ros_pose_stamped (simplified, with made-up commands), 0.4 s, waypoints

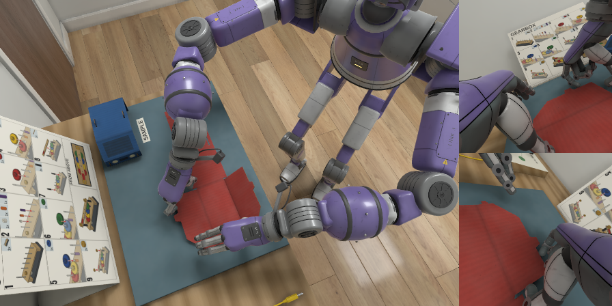R 648 -180 819, -9 -1 -100, 99 6 -9, 35, tips 15 13 109, 15 82 110, 6 43 74, -10 40 66. L 673 -34 846, 22 -43 -87, -77 48 -43, 93, tips 16 2 124, 21 -106 124, 4 -106 125, -13 -107 122. Base. Camera 825 125 1671, -37 -30 -88, -60 80 -2
right_pose: {position: {x: 0.6484, y: -0.1801, z: 0.8188}, orientation: {x: -0.686, y: -0.726, z: 0.032, w: 0.029}}
right_gripper: {position: 0.0346}
right_thumb: {thumb_x: 0.0152, thumb_y: 0.0129, thumb_z: 0.1088}
right_index: {index_x: 0.0150, index_y: 0.0817, index_z: 0.1104}
right_middle: {middle_x: 0.0063, middle_y: 0.0434, middle_z: 0.0744}
right_ring: {ring_x: -0.0100, ring_y: 0.0404, ring_z: 0.0656}
left_pose: {position: {x: 0.6731, y: -0.0336, z: 0.8461}, orientation: {x: 0.446, y: -0.859, z: 0.251, w: 0.004}}
left_gripper: {position: 0.0934}
left_thumb: {thumb_x: 0.0155, thumb_y: 0.0024, thumb_z: 0.1241}
left_index: {index_x: 0.0211, index_y: -0.1057, index_z: 0.1242}
left_middle: {middle_x: 0.0040, middle_y: -0.1062, middle_z: 0.1253}
left_ring: {ring_x: -0.0125, ring_y: -0.1069, ring_z: 0.1215}
base: {forward: 0.0000, left: 0.0000, turn_left: 0.000}

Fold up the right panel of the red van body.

right_pose: {position: {x: 0.6456, y: -0.1776, z: 0.8368}, orientation: {x: -0.686, y: -0.726, z: 0.028, w: 0.026}}
right_gripper: {position: 0.0338}
right_thumb: {thumb_x: 0.0156, thumb_y: 0.0129, thumb_z: 0.1088}
right_index: {index_x: 0.0149, index_y: 0.0788, index_z: 0.1098}
right_middle: {middle_x: 0.0063, middle_y: 0.0435, middle_z: 0.0748}
right_ring: {ring_x: -0.0100, ring_y: 0.0404, ring_z: 0.0657}
left_pose: {position: {x: 0.6735, y: -0.0350, z: 0.8321}, orientation: {x: 0.446, y: -0.857, z: 0.256, w: 0.003}}
left_gripper: {position: 0.0960}
left_thumb: {thumb_x: 0.0145, thumb_y: 0.0074, thumb_z: 0.1231}
base: {forward: 0.0002, left: -0.0002, turn_left: 0.001}
